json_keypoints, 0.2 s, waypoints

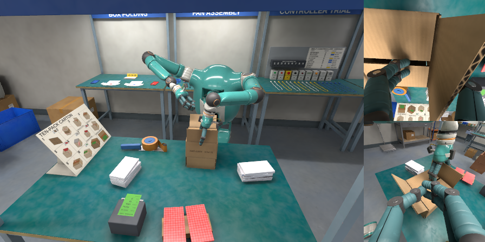R 483 -41 310, 41 78 -47, 91 -40 14, 0, tips 0 -4 144, 12 3 146, -12 3 146. L 627 59 198, 5 -20 -98, 97 25 0, 58, tips 0 38 145, 12 -37 146, -12 -38 146. Base. Camera 1474 287 765, -82 -33 -46, -37 93 -1
{"right": {"points": [433.4, -134.4, 366.6, 473.9, -37.0, 308.5, 492.1, -44.9, 311.3], "thumb": [0.0, -3.8, 144.2], "index": [11.5, 3.0, 146.1], "middle": [-11.5, 3.3, 145.7]}, "left": {"points": [621.2, 83.2, 315.9, 665.4, 69.0, 198.5, 589.4, 49.4, 198.5], "thumb": [0.0, 38.4, 145.3], "index": [11.5, -36.7, 146.4], "middle": [-11.5, -37.5, 146.3]}, "base": [0.0, 0.0, 0.000]}

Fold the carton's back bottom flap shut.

{"right": {"points": [418.3, -125.1, 376.3, 457.5, -35.1, 306.6, 475.6, -43.2, 309.1], "thumb": [0.0, -4.2, 144.4], "index": [11.5, 3.1, 146.3], "middle": [-11.5, 4.3, 146.2]}, "left": {"points": [621.2, 83.1, 314.0, 665.6, 69.1, 196.6, 589.7, 49.5, 196.4], "index": [11.5, -37.7, 146.4], "middle": [-11.5, -37.2, 146.5]}, "base": [0.1, 0.2, 0.000]}
